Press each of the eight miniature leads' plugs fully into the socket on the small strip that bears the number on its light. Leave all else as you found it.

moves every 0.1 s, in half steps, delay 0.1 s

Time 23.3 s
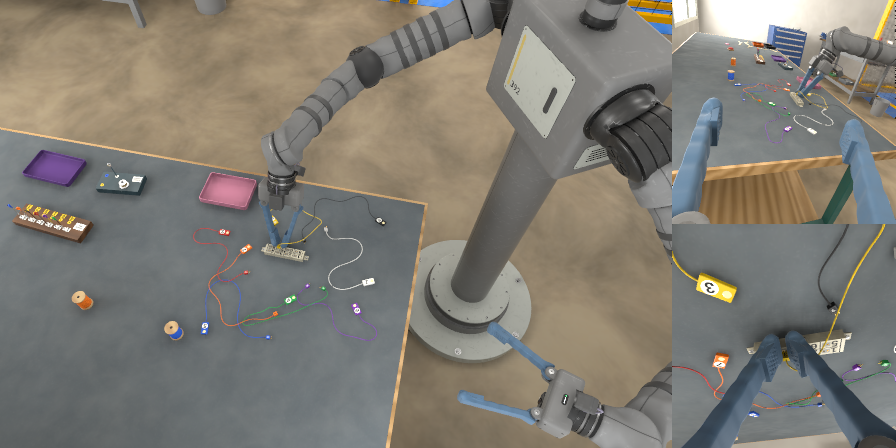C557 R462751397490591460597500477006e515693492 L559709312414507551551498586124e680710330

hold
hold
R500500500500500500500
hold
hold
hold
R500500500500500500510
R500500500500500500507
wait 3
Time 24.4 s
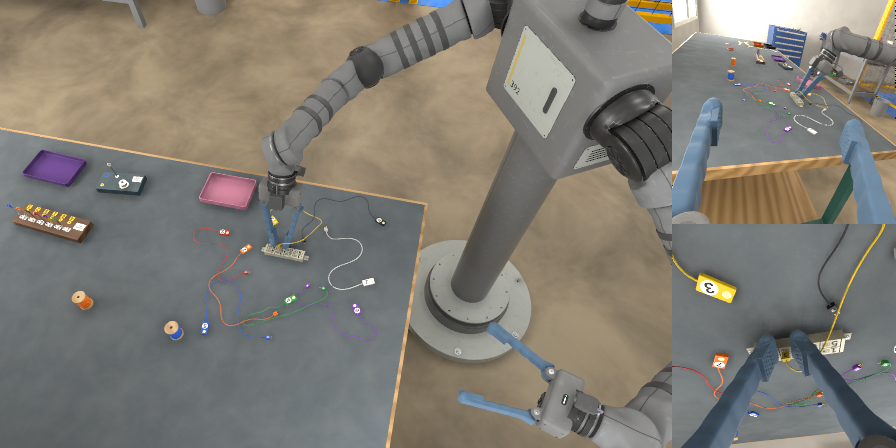C557 R462751397490591460597500477016e516693492 L559709312414507551551498586124e680710330

hold
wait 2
R499494496
R499490491
R496486484
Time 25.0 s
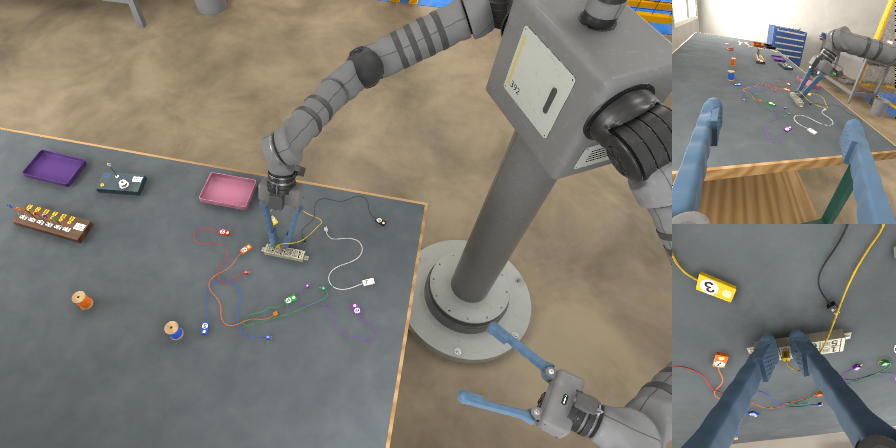C557 R462751396490591460597500477013e515693491 L559709312414507551551498586124e680710330

R494486477
R494490477
R495496482
R497500489
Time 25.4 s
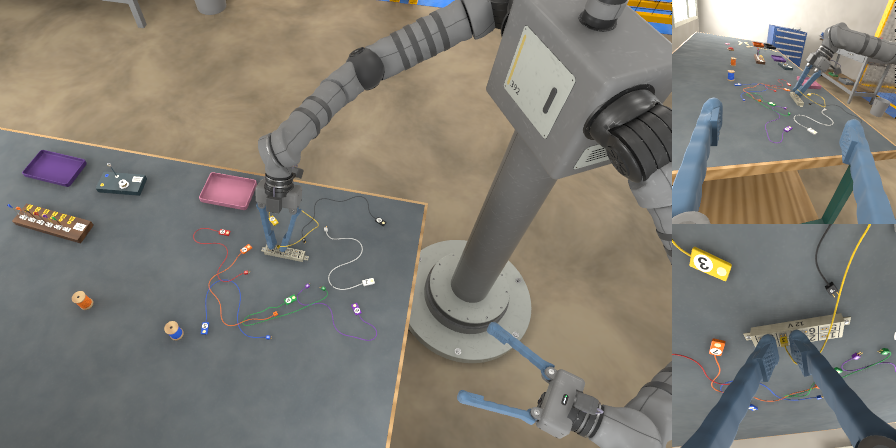C557 R461749392491591460597500477013e515691487 L559709312414507551551498586124e680710330

R497502495
hold
hold
hold
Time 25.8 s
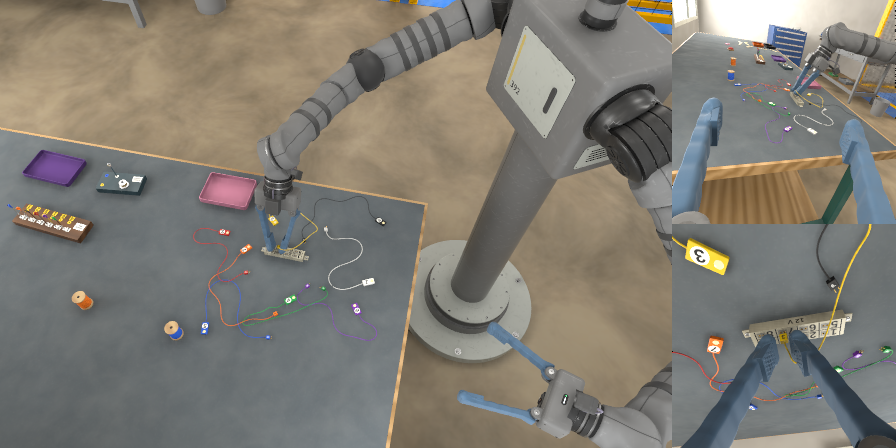C557 R461749392490591460597500477013e516691486 L559709312414507551551498586124e680710330

R500500500500500500494
hold
hold
hold
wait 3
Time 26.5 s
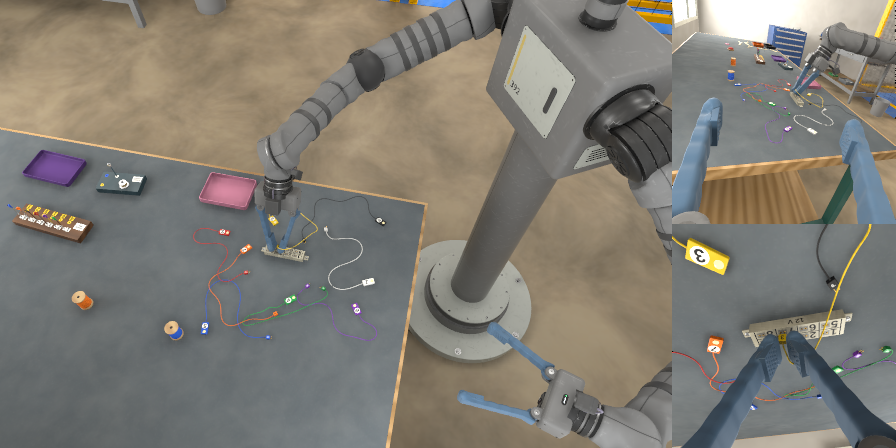C557 R461749392490591460597500477007e516691486 L559709312414507551551498586124e680710330

R500500500500500500497
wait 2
R500504500
R502506501
R502508501
hold
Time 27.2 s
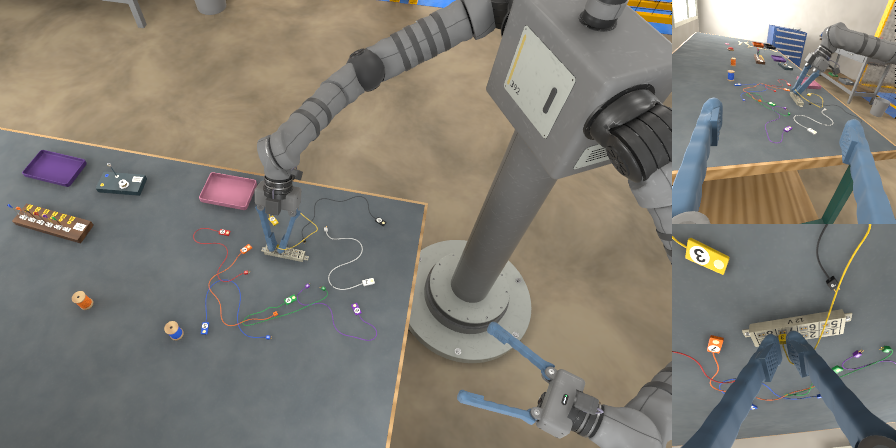C557 R461749392490591460597500477007e516691486 L559709312414507551551498586124e680710330

R502508501
hold
R502504501
R500498500
R500494500
R501488498
R500486494
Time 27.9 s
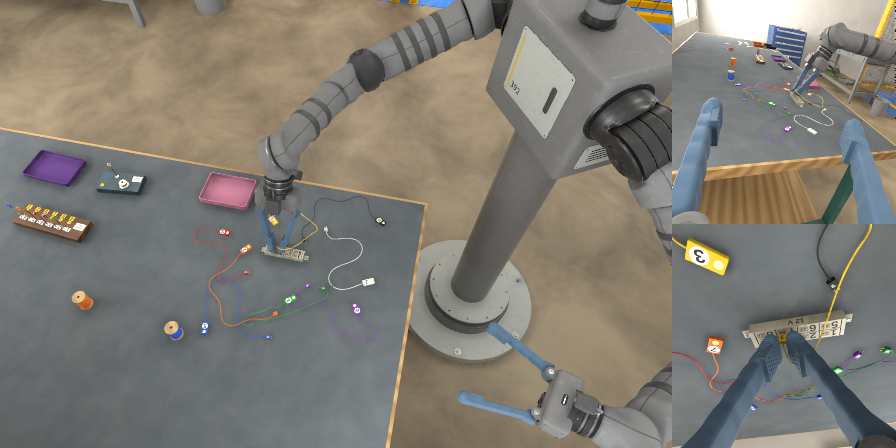C557 R461749392490591460597500477007e515691486 L559709312414507551551498586124e680710330

R498488487
R496492484
R496496484
R499502491
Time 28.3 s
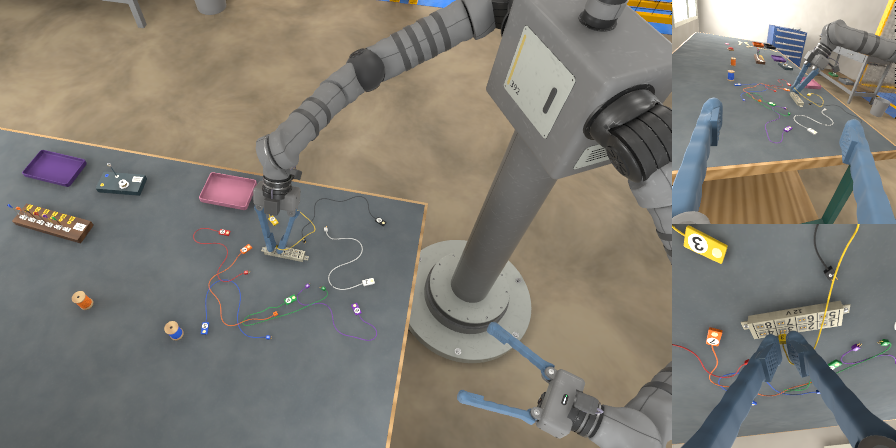C557 R460747390490591460597500477007e516689483 L559709312414507551551498586124e680710330

R499508498
R500510500
R500510500
R501508498
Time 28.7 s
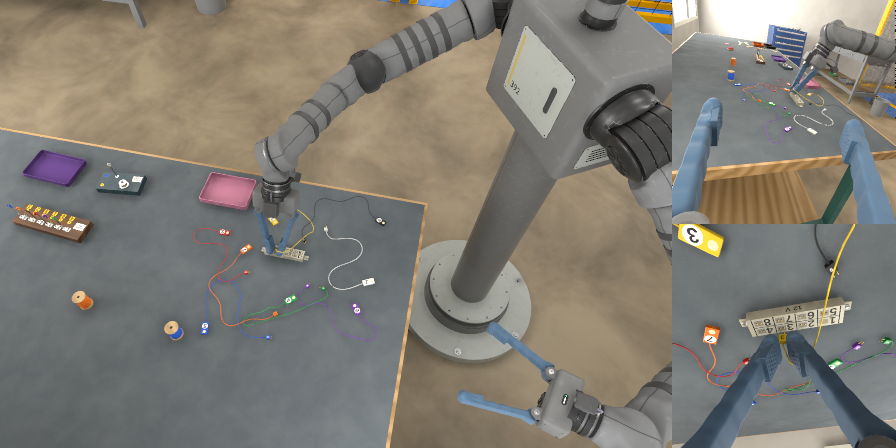C557 R460748389490591460597500477007e516690482 L559709312414507551551498586124e680710330

R500506500
R500508500
R500508500
R502510501
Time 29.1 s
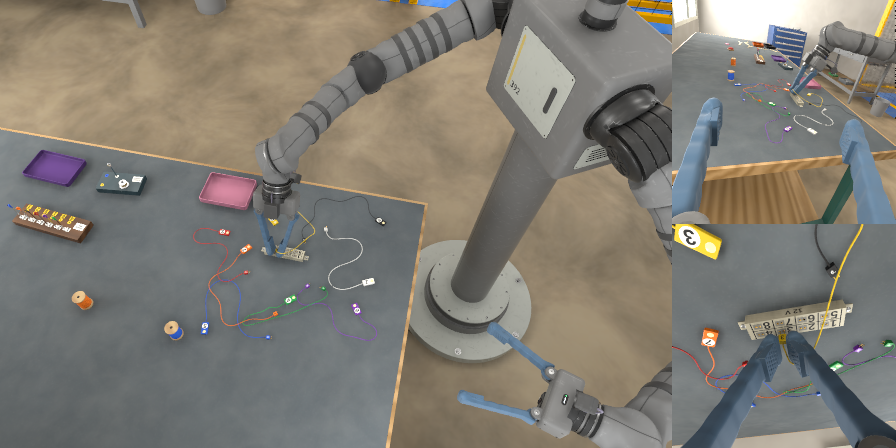C557 R460749389490591460597500477007e516690482 L559709312414507551551498586124e680710330

R502510501
hold
hold
hold
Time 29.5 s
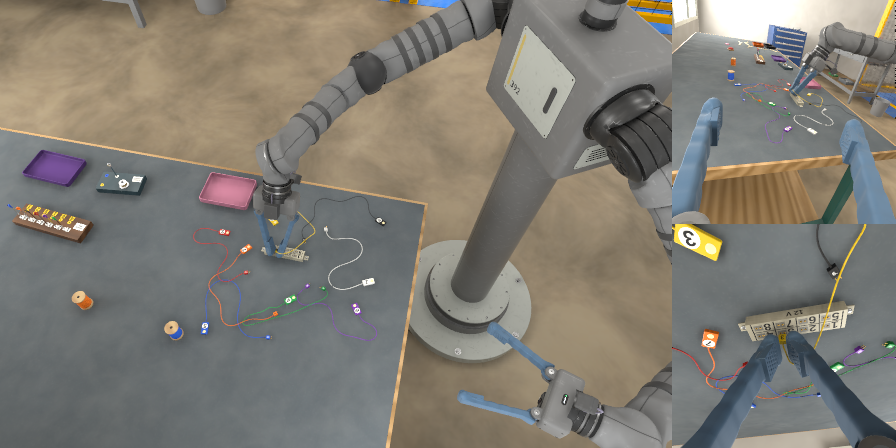C557 R460749389490591460597500477007e516690482 L559709312414507551551498586124e680710330

R502510501
R502512501
R504516501
R504518501
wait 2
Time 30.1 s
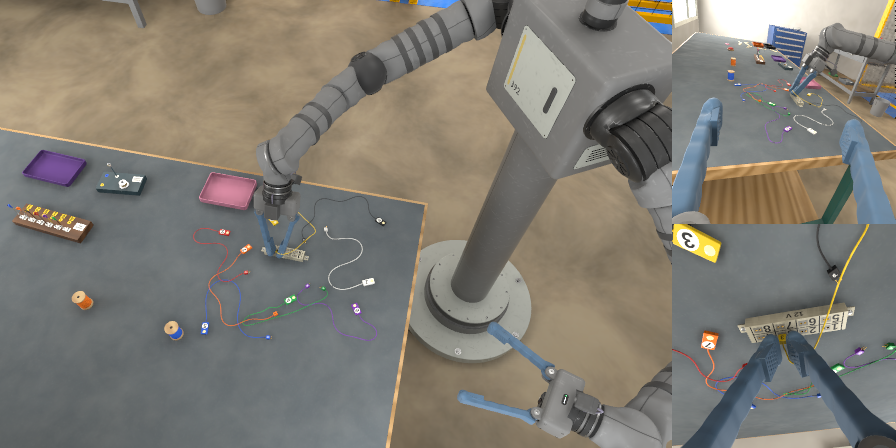C557 R460750389490591459597501477007e516691483 L559709312414507551551498586124e680710330

R502514499
hold
hold
R500500500500500500500
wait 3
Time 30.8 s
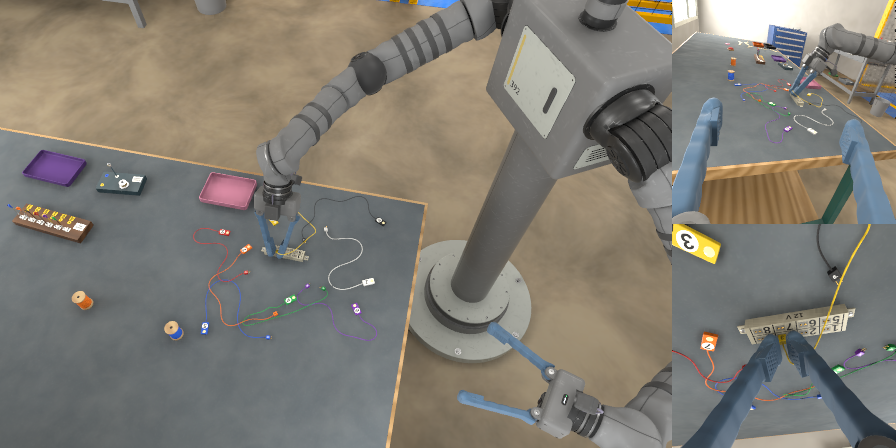C557 R460750389490591460597501477007e516691483 L559709312414507551551498586124e680710330

R500500500500500500506
hold
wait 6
R500494500501500498500
R500486500
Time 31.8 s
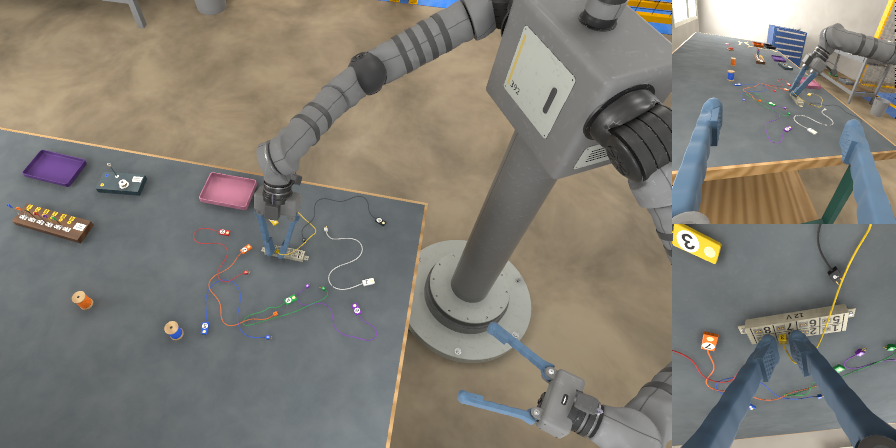C557 R460750389490591460597501477013e516691483 L559709312414507551551498586124e680710330

R500480500
R500482500
R500490500
hold
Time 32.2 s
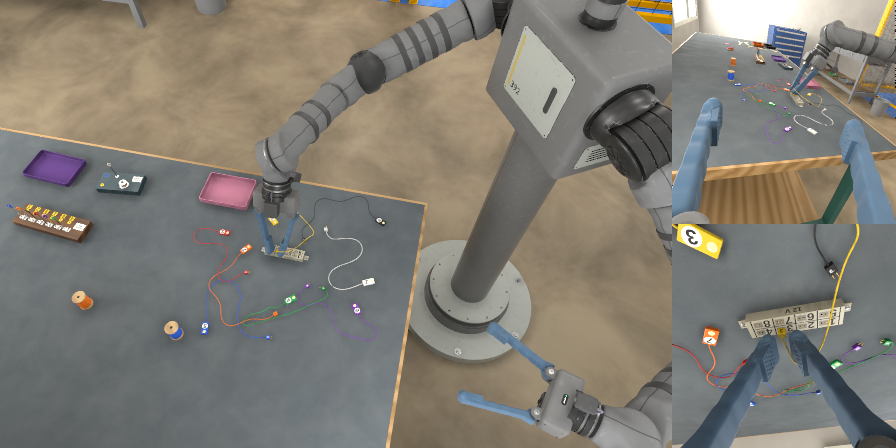C557 R460747389490591460597500477013e516689483 L559709312414507551551498586124e680710330

hold
hold
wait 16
Le503492497
Le513470485
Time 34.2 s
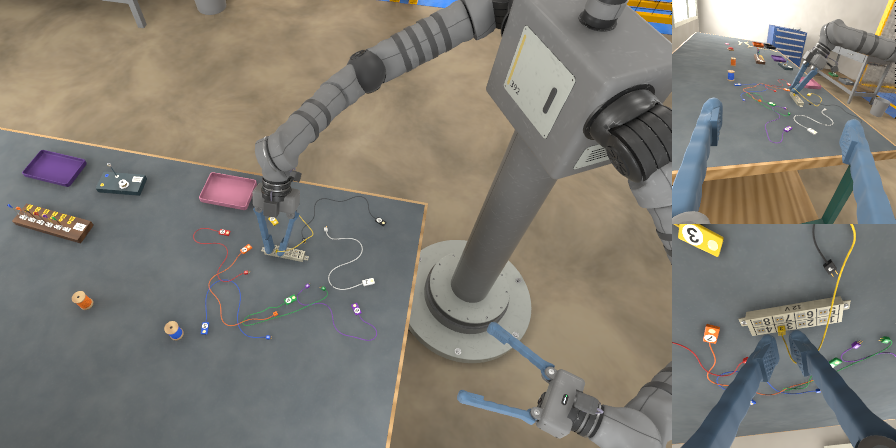C557 R460747389491591460597500477013e516689483 L559709312414507551551498586124e680710330

Le523446473
Le525432466
Le521428465
Le516428467
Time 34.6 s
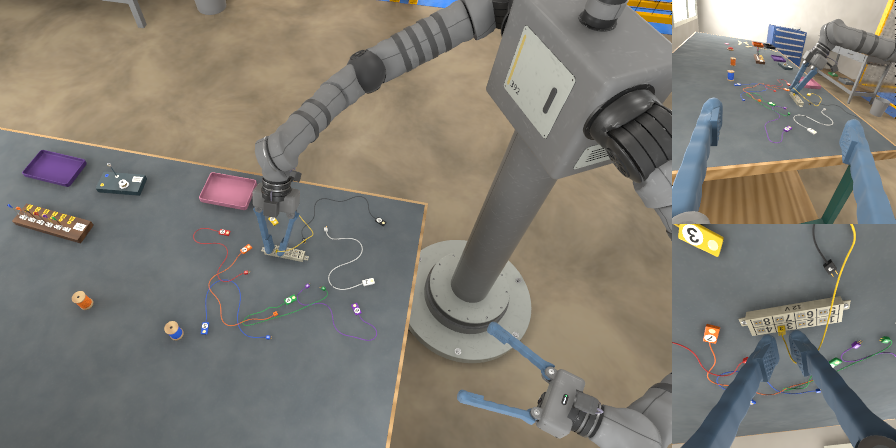C557 R460747389491591460597500477013e516689483 L559709312415507551551498586124e684699325

Le512428468
R501492504500500500512 L493502504499498498460e508440475
R505476518 L475506513496490493460e506466487
R507456540502498501500 L450512529493484488460
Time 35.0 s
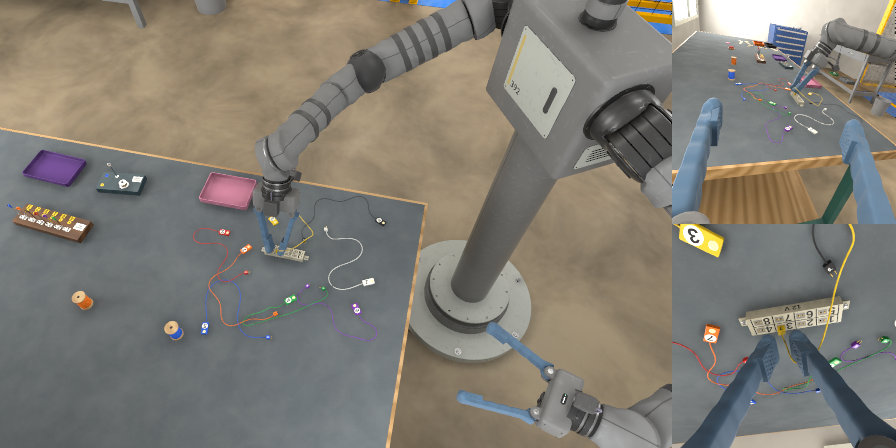C557 R461746390490591460597500477016e515689484 L558709312414509550550498587124e686688320

R510438570501494504500 L421516545491478483500
R511430589500484513500 L402522556489476480460
R509438601501466530500 L391524563489476480460
R505452594502454540500 L399522557492480485460
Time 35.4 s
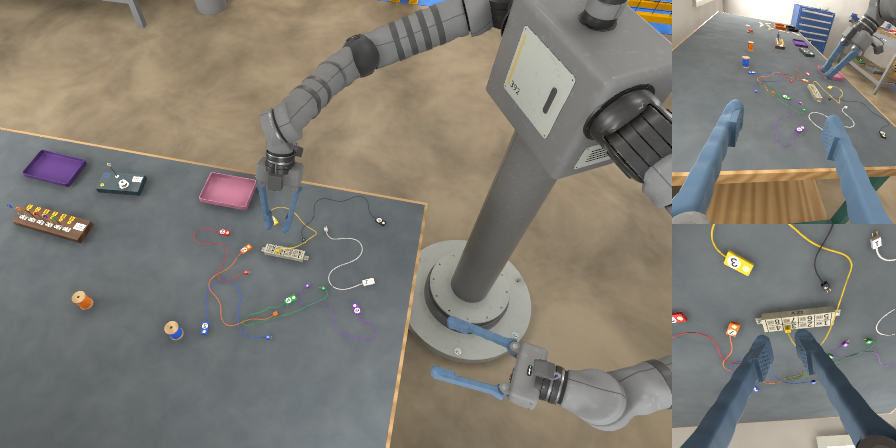C557 R462734404486590459599509486025e512688503 L541713322410522537537498593083e680682314

R502472568503460537500 L425516542495486490460
R501482544505472525500 L452510527496490493473
R501490530505482518500 L468510517498492493500
R500490529504484516500 L469508518497494495500
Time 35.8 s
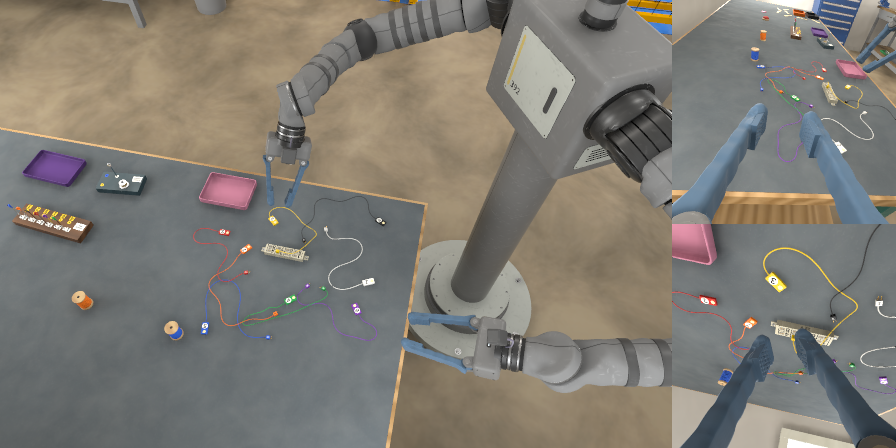C557 R463730414477588458596528507025e513689516 L530715328409528530530498595036e670674307

R499490529504484516500 L469508518497494495500
R500490527504484516500 L468506517499494496500
R500490527504484516500 L470508516499494496500
R501492523504488514500 L475506513499496496500
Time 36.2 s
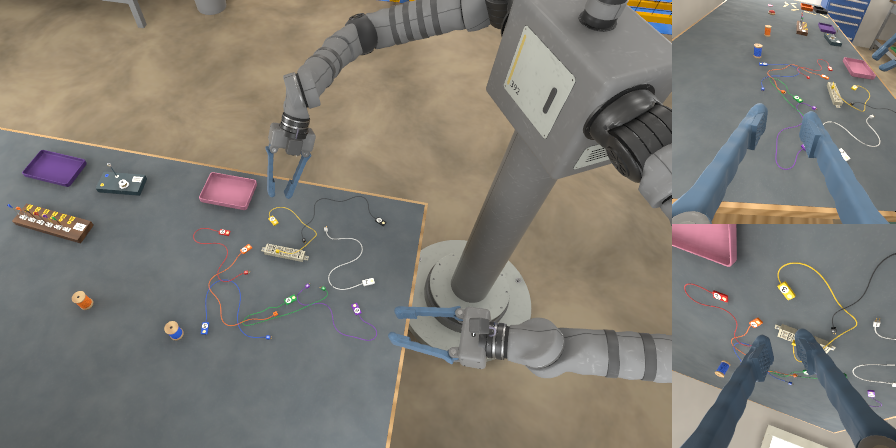C557 R463728420472586457591538517025e515690522 L524717331408531526527498596036e662670303

R500494521505490512500 L480504511
R501496517503492509500 L485504508499498498500
R499496516504492507500 L486506506499496498500
R500494515504492507500 L486504506499496498500
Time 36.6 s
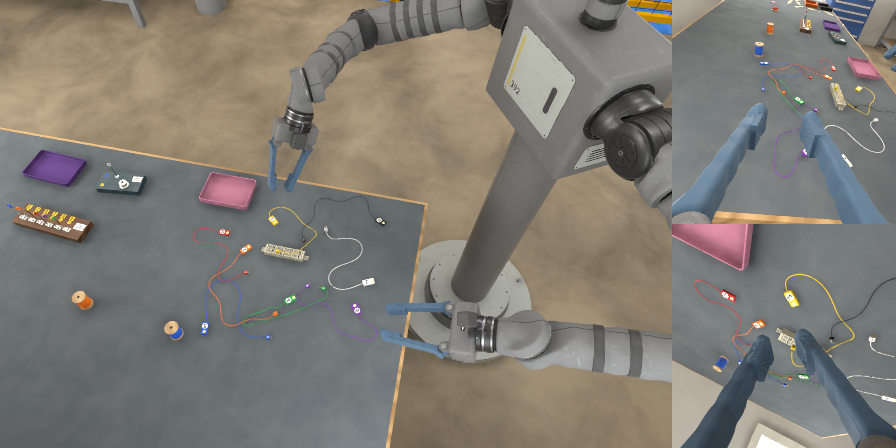C557 R463727423469585457587543523025e515690526 L521717333408532524525498597036e657667302

R500494515504492507500 L486504506499496498500
R500496515503494509500 L488506507499498496500
R499496516503494509500 L487506509499498496500
R502496515503492509500 L485504508
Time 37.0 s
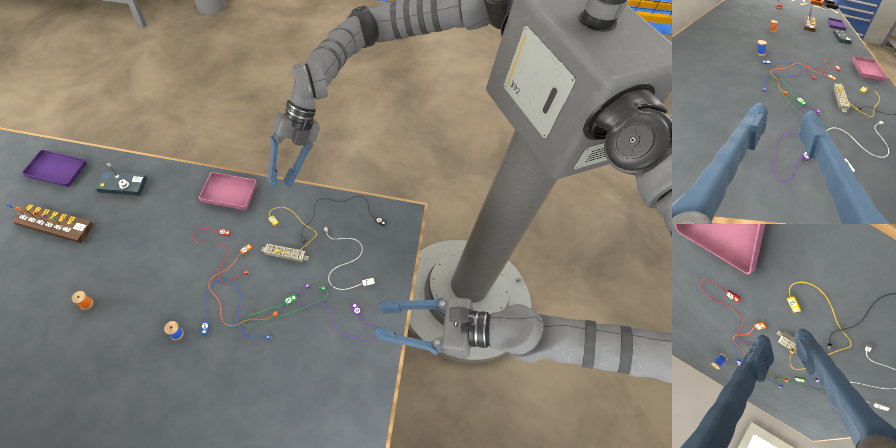C557 R463726426466584458584547528025e516689529 L518718334409534523523498597036e654666301

R499494516504492507500 L484504510499498498500
R501494517504492507500 L484504510499496498500
R499494516504494507500 L485504508
R500496515504494507500 L485504508499498498500
